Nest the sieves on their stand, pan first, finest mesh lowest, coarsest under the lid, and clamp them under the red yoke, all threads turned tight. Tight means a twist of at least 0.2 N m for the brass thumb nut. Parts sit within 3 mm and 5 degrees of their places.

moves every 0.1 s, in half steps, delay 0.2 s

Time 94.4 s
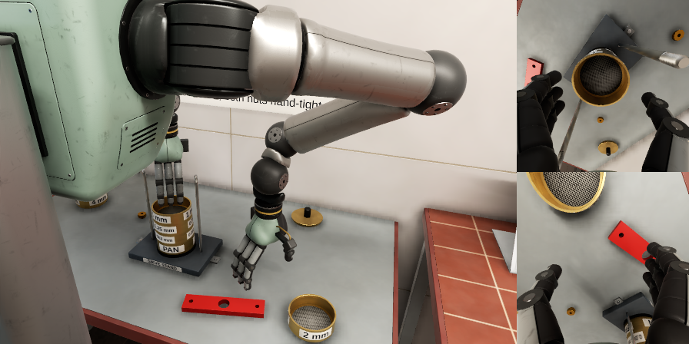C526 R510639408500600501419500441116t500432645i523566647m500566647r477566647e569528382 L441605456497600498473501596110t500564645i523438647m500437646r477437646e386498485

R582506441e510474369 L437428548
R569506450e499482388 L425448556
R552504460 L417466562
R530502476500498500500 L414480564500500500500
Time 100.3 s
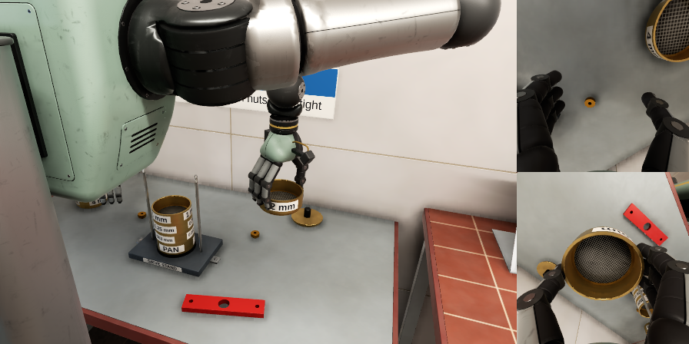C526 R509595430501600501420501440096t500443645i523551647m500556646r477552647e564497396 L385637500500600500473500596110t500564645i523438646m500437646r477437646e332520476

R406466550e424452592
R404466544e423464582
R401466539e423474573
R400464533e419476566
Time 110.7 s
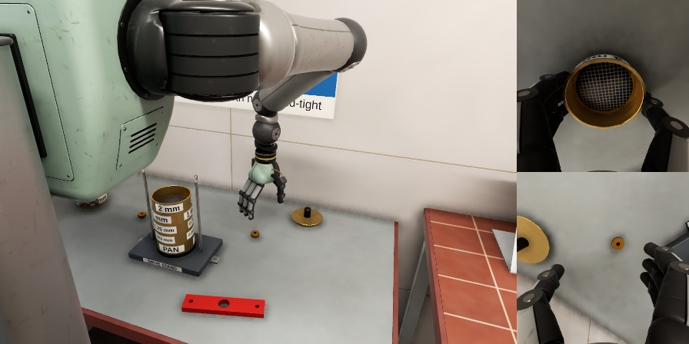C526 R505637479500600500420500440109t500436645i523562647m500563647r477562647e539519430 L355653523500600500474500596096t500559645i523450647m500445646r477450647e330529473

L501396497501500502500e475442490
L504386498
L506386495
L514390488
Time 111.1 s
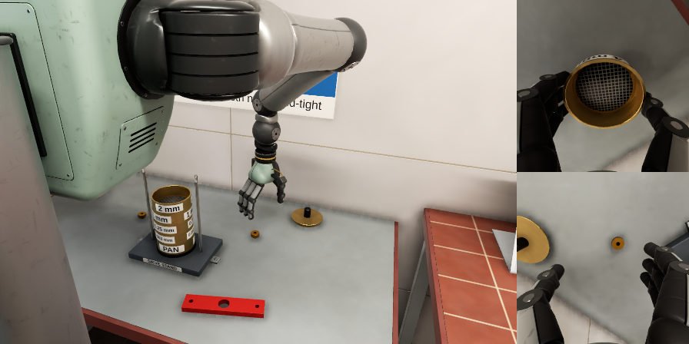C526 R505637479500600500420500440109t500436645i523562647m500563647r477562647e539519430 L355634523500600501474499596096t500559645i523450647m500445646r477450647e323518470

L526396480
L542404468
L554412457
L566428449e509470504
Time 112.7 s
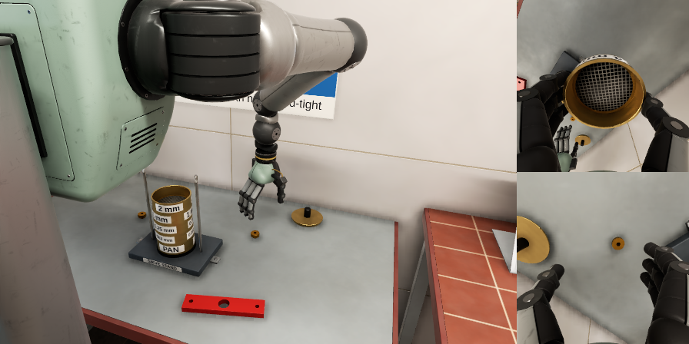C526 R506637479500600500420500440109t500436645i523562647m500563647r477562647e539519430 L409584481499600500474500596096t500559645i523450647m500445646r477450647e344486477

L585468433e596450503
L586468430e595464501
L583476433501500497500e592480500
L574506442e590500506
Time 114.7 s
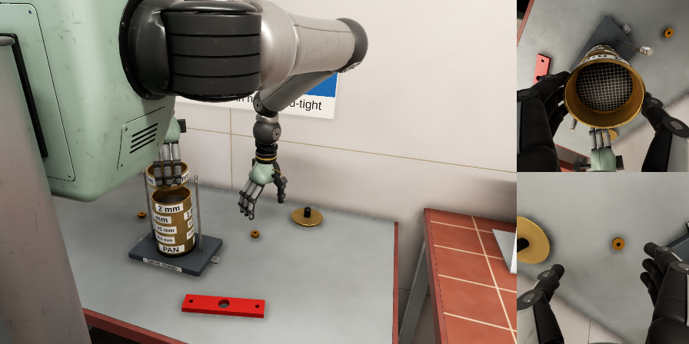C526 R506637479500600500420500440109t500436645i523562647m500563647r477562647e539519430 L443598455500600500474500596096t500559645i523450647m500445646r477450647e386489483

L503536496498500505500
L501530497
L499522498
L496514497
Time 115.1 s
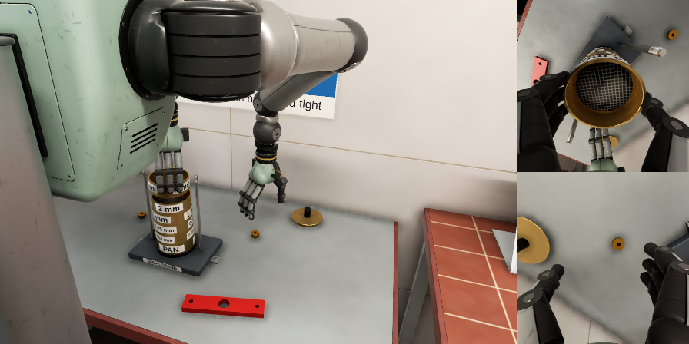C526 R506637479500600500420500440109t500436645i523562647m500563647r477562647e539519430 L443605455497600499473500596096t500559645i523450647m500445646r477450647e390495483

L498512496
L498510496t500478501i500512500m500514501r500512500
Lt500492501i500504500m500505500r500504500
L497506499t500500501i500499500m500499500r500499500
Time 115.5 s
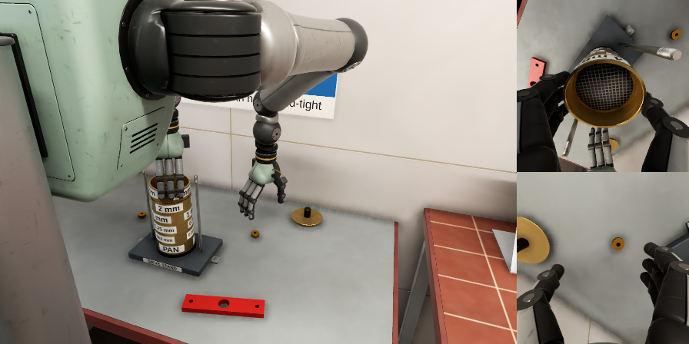C526 R506636479500600500420500440109t500436645i523562647m500563647r477562647e539519430 L443608455497600499474500596097t500559645i523450647m500445646r477450647e391497483

Lt500500501
Lt500500501i500499500m500499500r500499500
Lt500499500m500499500r500499500
Lt500502499i500497500m500497500r500497500
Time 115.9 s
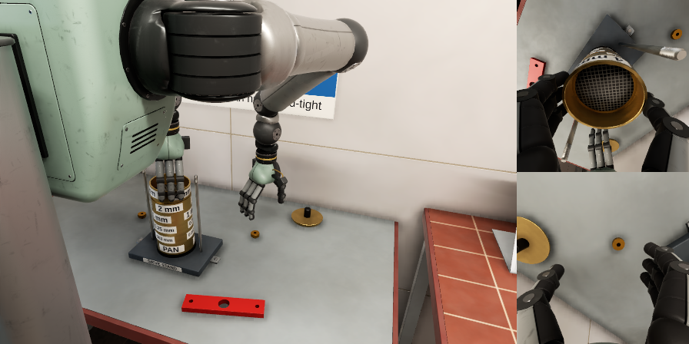C526 R506637479500600500420500440109t500436645i523562647m500563647r477562647e539519430 L443608455497600499474500596101t500562645i523448646m500443646r477448647e391497484

Lt500505499i500491500m500494500r500491500
Lt500506499i500489500m500493500r500489500
Lt500503500i500493500m500496500r500492500
Lt500500501m500499500r500497500
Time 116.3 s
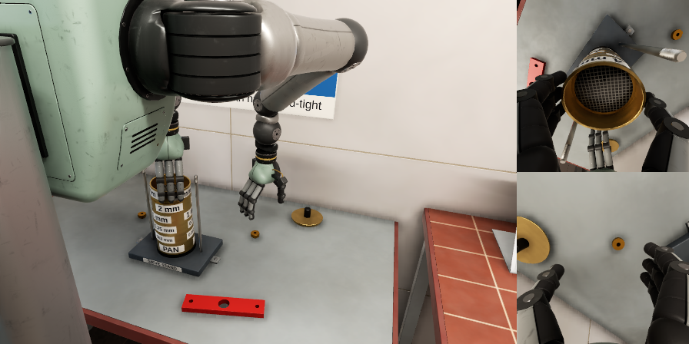C526 R506637479500600500420500440109t500436645i523562647m500563647r477562647e539519430 L443609455497600499473500596110t500565644i523440647m500438646r477440647e391497484

Lt500498501m500501500
hold
Lt500499500
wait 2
Rt500499500i500503499m500501500r500503499
Rt500496501i500510498m500503500r500510498
Rt500493501i500527491m500507500r500525492
Rt500494501i500529489m500509500r500533486
Rt500493500i500528485m500508500
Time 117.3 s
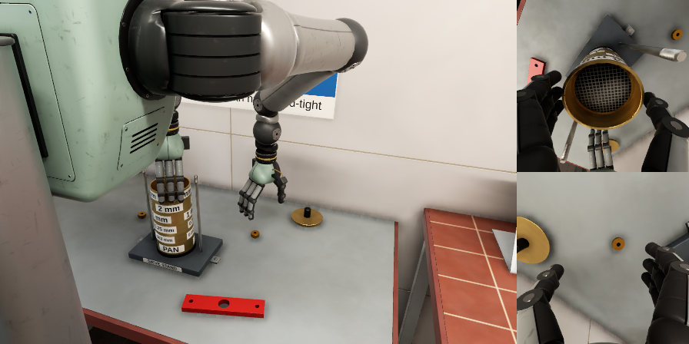C526 R506637479500600500420500440114t500433645i523569646m500565647r477569646e539519430 L443609455497600499473500596109t500564645i523438647m500437646r477437647e391497484

Rr500514491
Ri500509493r500507495
Rr500505496
Rt500499500
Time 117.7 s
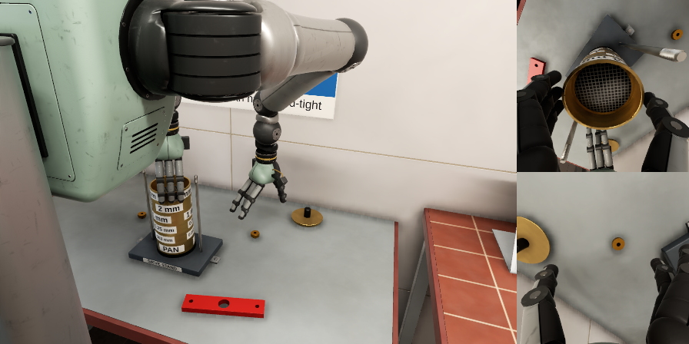C526 R506637479500600500420500440126t500426645i523600631m500574646r477598632e539519430 L443609455497600499473500596109t500564645i523438647m500437646r477437647e391497484

R509500504t500503500m500496500 L499484498
R527502513t500507500m500493500 L499460498
R549506527t500510500m500490500 L490436507
R568510537t500510500m500490500 L474418520e448440490
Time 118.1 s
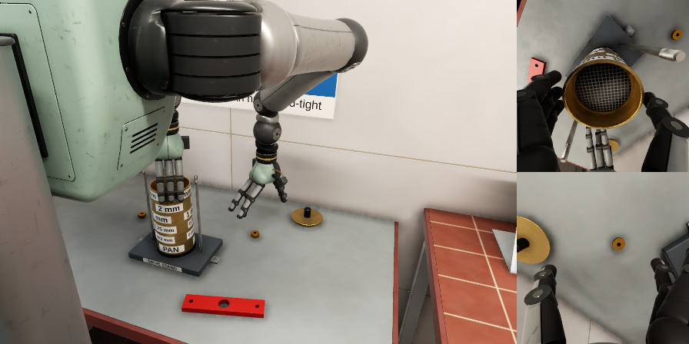C526 R507637480500600500420500440126t500426645i523602629m500572647r477602629e539519430 L443606455497600499473500596109t500564645i523438647m500437646r477437647e390495483

R579512545t500509499m500490500 L454424537e426444491
R582512546t500507499m500490499e484532508 L433448554e407464493
R580512547t500506500m500489500e479542511 L419470566e398484493
R578514543t500506500m500489500e467548514 L414482570500500500500e394494489
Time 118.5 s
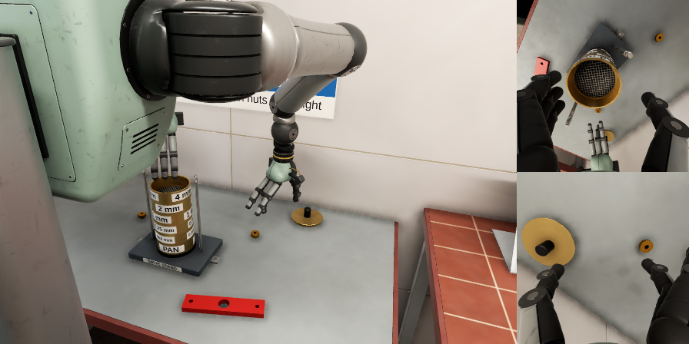C526 R523639489499600500420500440103t500438645i523603629m500559647r477602629e537523430 L436591460497600499474500596109t500564645i523438647m500437646r477437647e374484482

R565510535t500507500m500489500e460542518 L416488569e401500485
R548506525t500508500m500489500 L416490569502500499500e405504481
R529502512t500509500m500489500 L418496568502500499500e413510479
R513500503t500509499m500488500 L417508567502500499500e425518480
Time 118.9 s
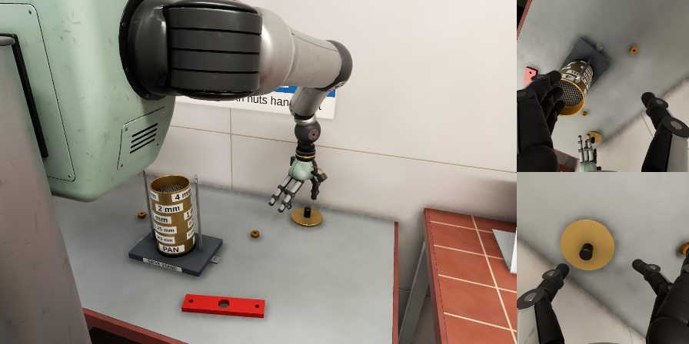C526 R538642498499600500420499440083t500445645i523603629m500545647r477602629e531531434 L419587476498600499474501597109t500564645i523438647m500437646r477437647e351483478

Rt500509499m500488500 L423528561e439526486
Rt500509500m500495500 L433552554
Rt500509500m500495500 L449576541500500500500e471562506
Rt500509500 L467592528e487574513
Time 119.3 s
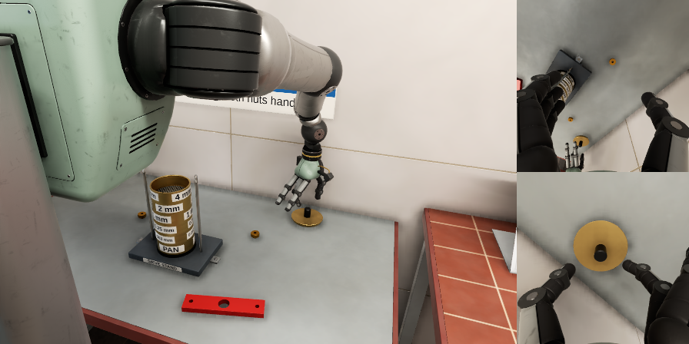C526 R540642499499600500420500440060t500454645i523603629m500532647r477602629e529532434 L402591491500600500474500597109t500564645i523438647m500437646r477437647e337489474

Rt500510500 L482602514e502580517
Rt500502500m500496499 L495604503e511584517
Rt500509499i500497503m500484496r500497503 L498604496e512582514
Rt500502500i500501500m500500501r500501500 L500602496
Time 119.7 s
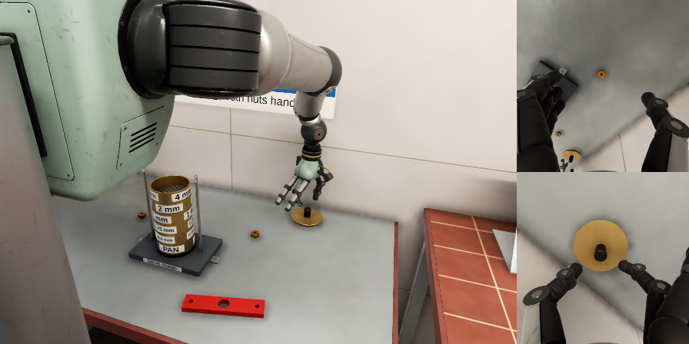C526 R540643499500600500420500440046t500465645i523603629m500528646r477602629e530532434 L395615497499600499474501596109t500564645i523438647m500437646r477437647e336506477

Rt500505500m500504501 L500588496
L500564496
L501536497
hold
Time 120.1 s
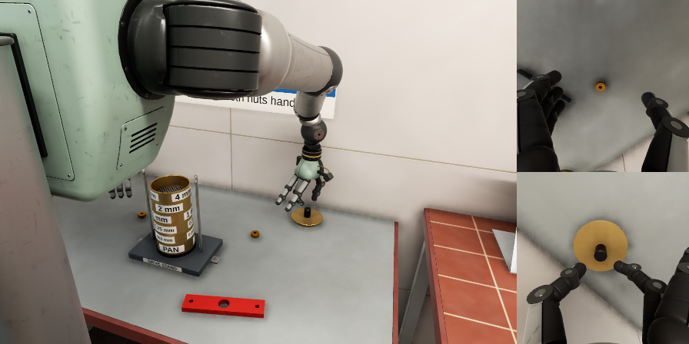C526 R540643499500600500420500440040t500469645i523602630m500527647r477602630e529532434 L395634497500600500474500596109t500564645i523438647m500437646r477437647e339518479

L501500497
hold
hold
hold
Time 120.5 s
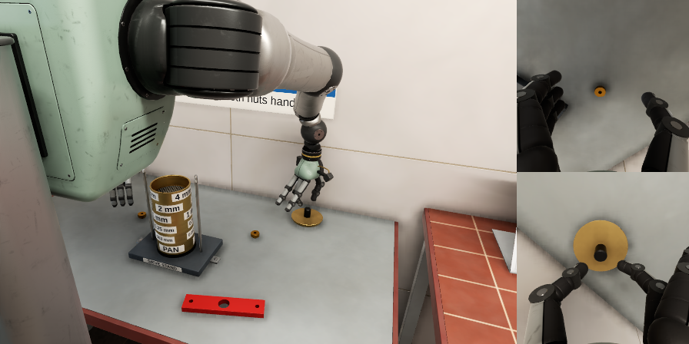C526 R540642499500600500420500440040t500470645i523602630m500528647r477601630e529532434 L395636497500600500474500596109t500564645i523438647m500437646r477437647e339519479

hold
R497498495 L503498496
hold
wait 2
R506514495500498500500
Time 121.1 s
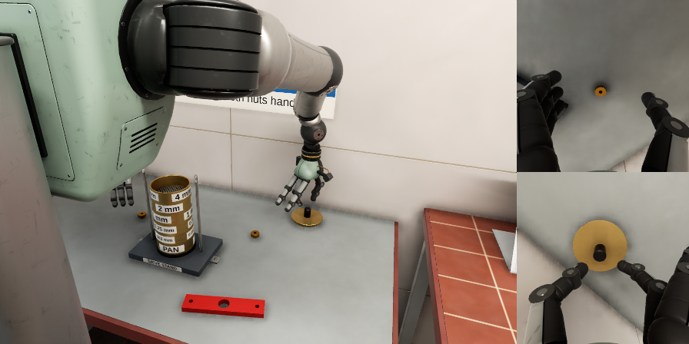C526 R540642499500600500420500440040t500470645i523602630m500528647r477601630e530532434 L395636496500600500474500596109t500564645i523438647m500437646r477437647e339519479

R511530495499498498500e463546507
R506538495e453556508
R502538495t500502500i500501499m500498500
R502530495t500505500m500495500
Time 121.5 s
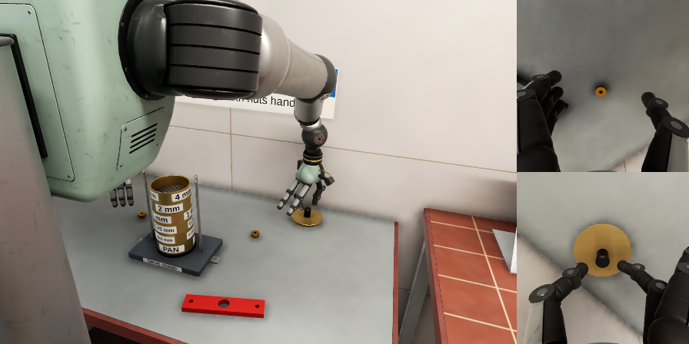C526 R541648499500600500420500440040t500470645i523602630m500528647r477601630e525539435 L395636496500600500474500596109t500564645i523438647m500437646r477437647e339519479

R499518494 L499498498
R499506494t500505500m500495500
Rt500505500m500495500
Rt500505500m500495500
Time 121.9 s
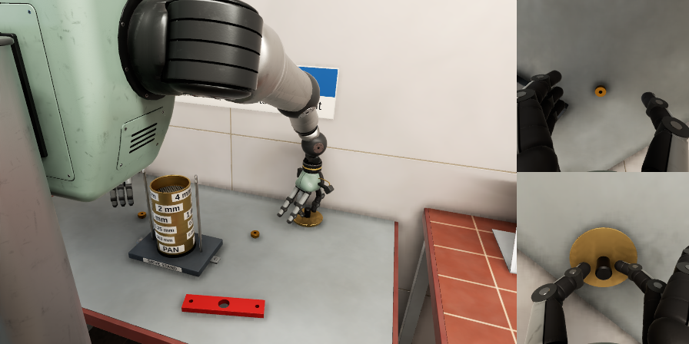C526 R542653499500600500420500440029t500475645i523601630m500522646r477601630e519544435 L395636496500600500474500596109t500564645i523438647m500437646r477437647e339519479

Rt500505500m500495500
Rt500505500m500495500
Rt500505500m500501500
Rt500500501m500499500
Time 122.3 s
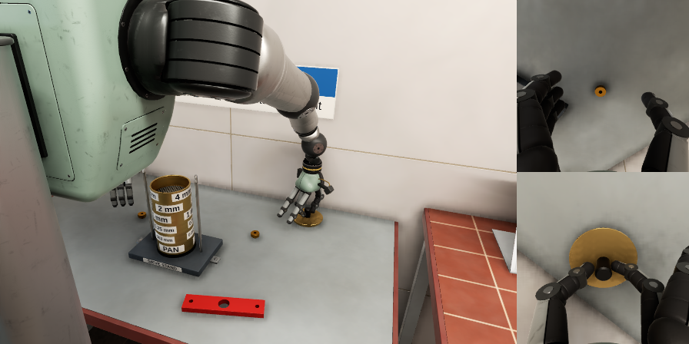C526 R542653499500600500420500440020t500481645i523601630m500518647r477601630e519544435 L395636497500600500474500596109t500564645i523438647m500437646r477437647e339519479

Rt500505498i500500499m500490496r500500499
Rt500510496i500497502m500480492r500497502
Rt500515493i500494505m500475489r500494505
Ri500494504m500477490r500494505
R497496495t500515494i500496503m500477490r500496503
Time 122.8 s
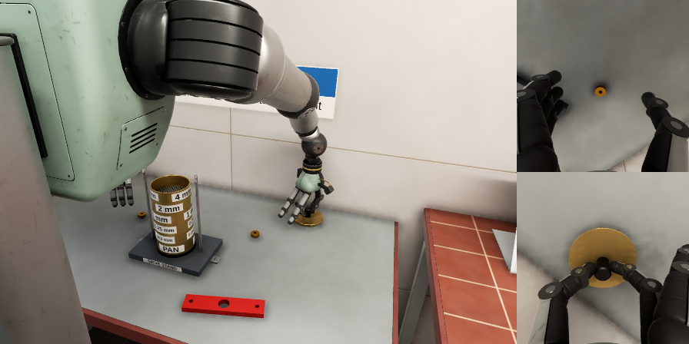C526 R542653499500600500420500440016t500482645i523595635m500516646r477595635e519544435 L395636497500600500474500596109t500564645i523438647m500437646r477437647e339519479

R497482495i500497502r500497502
R499458494r500497502
R499428494
R494404492i500501499r500497502
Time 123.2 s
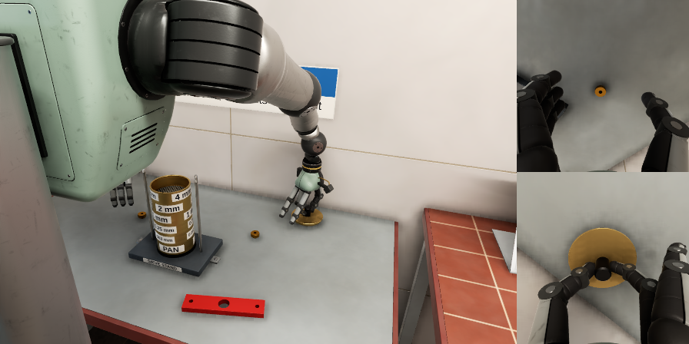C526 R542648499501600500420500440016t500482644i523587641m500516646r477590639e523540435 L395636497500600500474500596109t500564645i523438647m500437646r477437647e339519479

R483392488
R470390484
R456398480
R444408474
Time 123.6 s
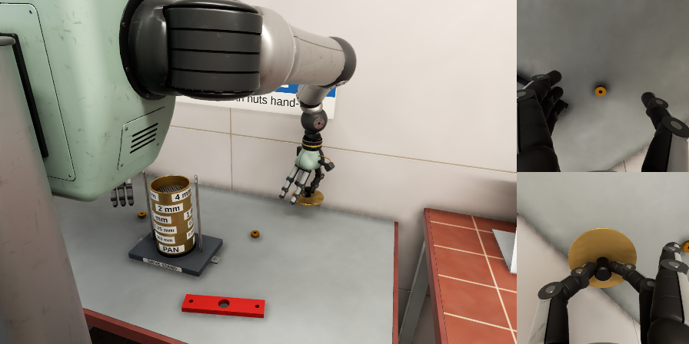C526 R537625497501600500420501440016t500482644i523585643m500516646r477588641e538523430 L396636496500600500474500596109t500564645i523438647m500437646r477437647e339519479

R430420468
R420430462e514458488
R414440458499500503500e509458491
R409448457e499456498
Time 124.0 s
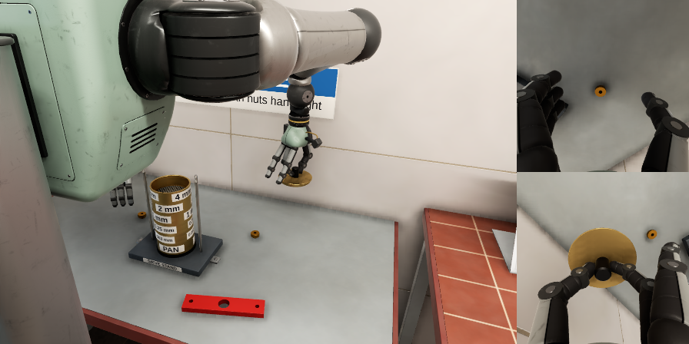C526 R522609490501600500420501440016t500482644i523584643m500516646r477588641e544512425 L395636496500600500474500596109t500564645i523438647m500437646r477437647e339519479

R407454458e489458505
R406456456e478456514
R408458455e476462514
R407454458e471454514
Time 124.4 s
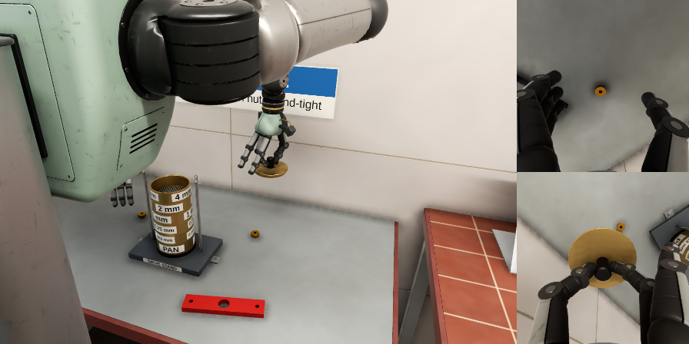C526 R505601482501600500420501440016t500482644i523584643m500516646r477588641e543502425 L395636496500600500474500596109t500564645i523438647m500437646r477437647e339519479

R409456457e464454518
R408456455e463462519
R408456455
R409456457e456468520
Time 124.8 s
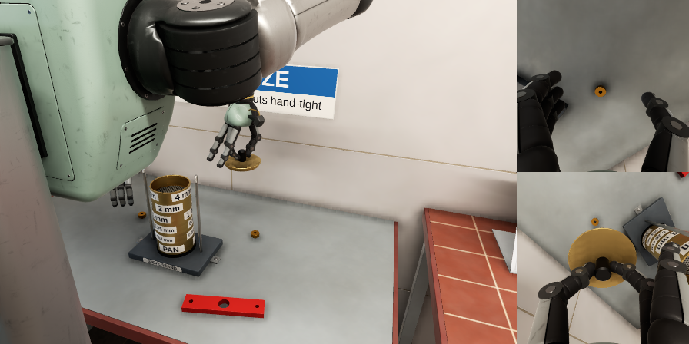C526 R485592473501600500420501440016t500482644i523584643m500516646r477588641e536493428 L395636497500600500474500596109t500564645i523438647m500437646r477437647e340519479

R409454457e446452518
R408456455e442456518
R407458453
R407462453
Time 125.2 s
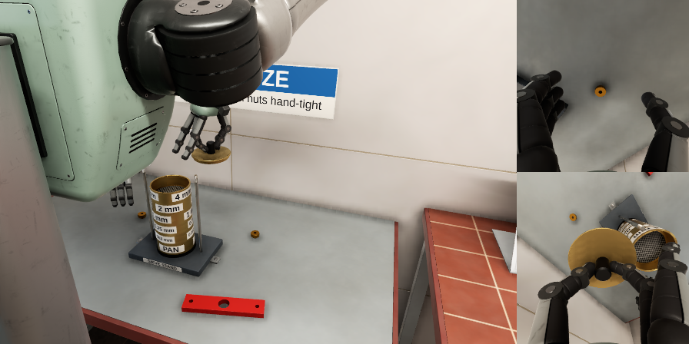C526 R465583464501600501420501440016t500482644i523584643m500516646r477588641e525484432 L395636497500600500474500596109t500564645i523438647m500437646r477437647e340519479

R417486459
R431528465
R454552476
R480552488499500503500
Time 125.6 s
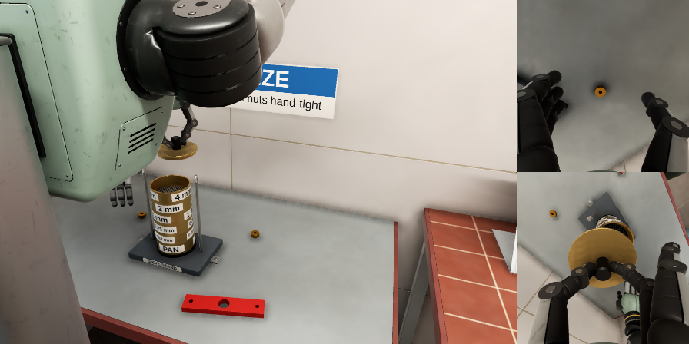C526 R446581455501600500420501440016t500482644i523584643m500516646r477588641e513483438 L395636496500600500474500596109t500564645i523438647m500437646r477437647e340519479

R497536495
R503516496
hold
hold
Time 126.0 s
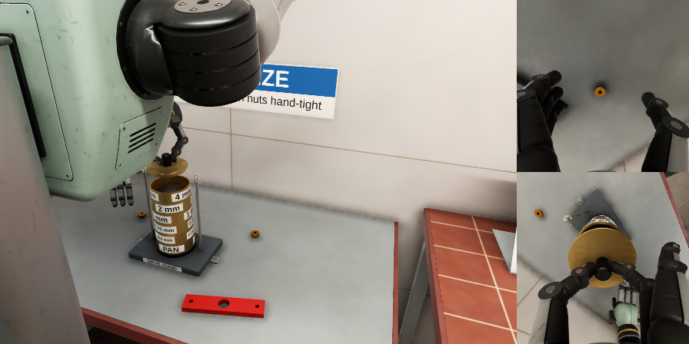C526 R444590454500600500420500440016t500482644i523584643m500516646r477588641e510489441 L395636497500600500474500596109t500564645i523438647m500437646r477437647e340519480

hold
R502516499498500501500
R504534500496500502500
R504538500e499524507
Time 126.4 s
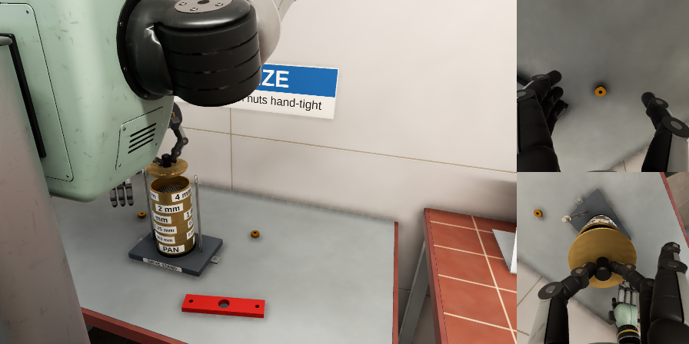C526 R444591454500600499420500440016t500482644i523584643m500516646r477588641e510490441 L395636496500600500474500596109t500564645i523438647m500437646r477437647e340519479

R504534500498500501500e496520506
R501524497e494516505
R500518496
R501512497
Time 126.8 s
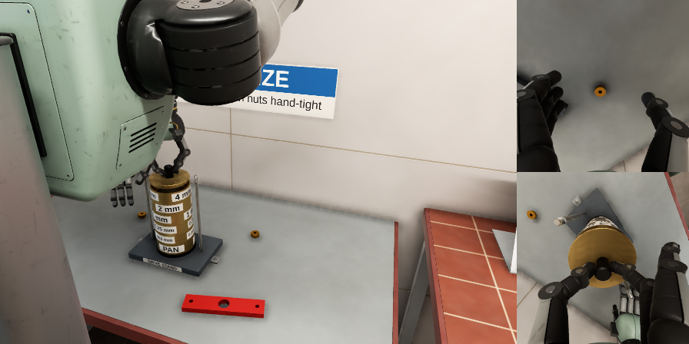C526 R444599455499600497420498440016t500482644i523584643m500516646r477588641e509495443 L395636497500600500474500596109t500564645i523438647m500437646r477437647e340519479

R501510497t500511496i500504498m500482493
R503506496t500504499i500501499m500494498
Rt500499500i500499500m500501500
hold
